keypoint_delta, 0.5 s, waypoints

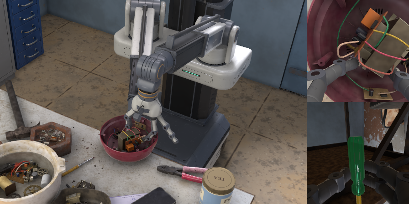R 18 1086 1080, 8 -2 -100, 100 1 8, 14, tips 0 -17 145, 12 15 146, -12 13 145. L 28 931 1077, -2 100 -2, -90 -1 44, 90, tips 0 52 146, 12 -7 146, -12 -102 130. Camera 1753, 4 60 80, 100 -6 0

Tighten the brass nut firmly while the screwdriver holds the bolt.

R498499501517500501490500499t500520491i500482493m500486494 L503497500498500505506500501t500501498i500500500m500501500
